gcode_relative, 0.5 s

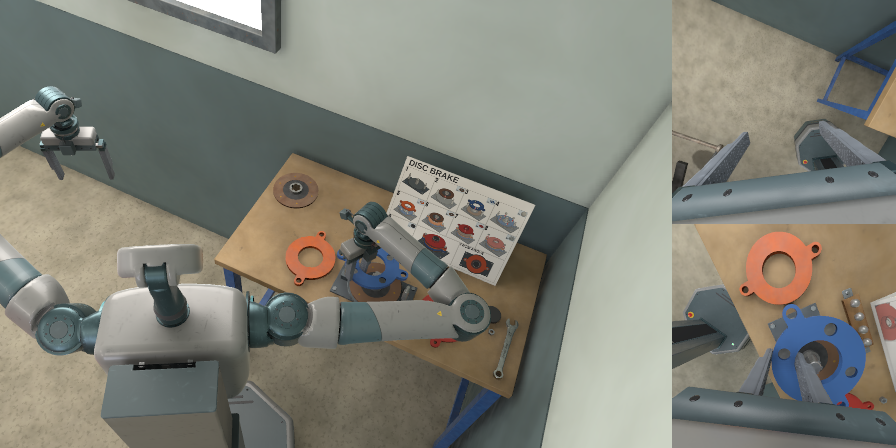R 322 -456 132, -1 3 -100, 48 -88 -3, 42. L 595 322 270, 0 0 -100, 0 -100 0, 128. Base. Camera -464 -218 1442, 59 -12 -80, -8 -99 8

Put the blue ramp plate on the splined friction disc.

T1 G91 G1 X-6.1 Y-8.6 Z-8.7 A-0.1 B-0.1 C-3.0 S24.5
